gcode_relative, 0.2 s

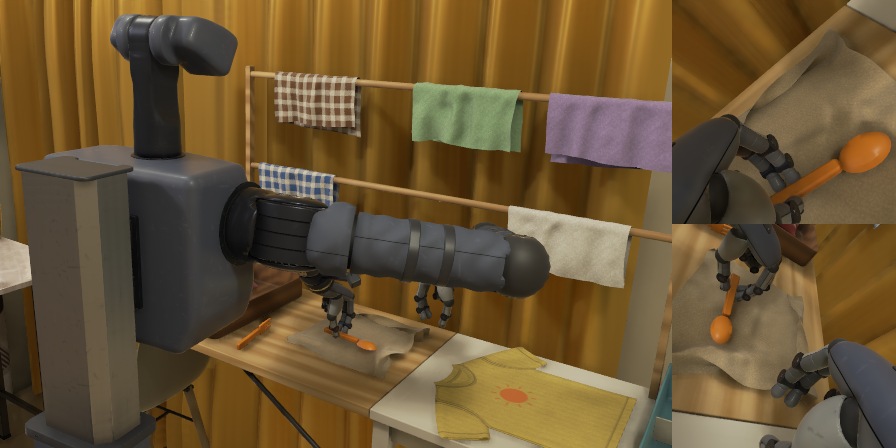R 528 -309 112, 0 0 -100, 45 89 0, 32, tips 15 23 124, 24 70 125, 6 70 125, -10 40 66, -21 39 59. L 502 -99 39, 0 0 -100, -99 12 0, 10, tips 16 -36 123, 23 -60 125, 6 -61 124, -10 -43 56, -22 -42 51. Base. Camera -715 -689 680, 86 43 -28, 46 -89 4

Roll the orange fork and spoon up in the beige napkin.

T1 G91 G1 X0.0 Y0.0 Z0.0 A0.0 B0.0 C0.0 S32.2
T2 G91 G1 X-1.0 Y-2.7 Z-8.7 A-0.1 B0.0 C1.1 S0.0
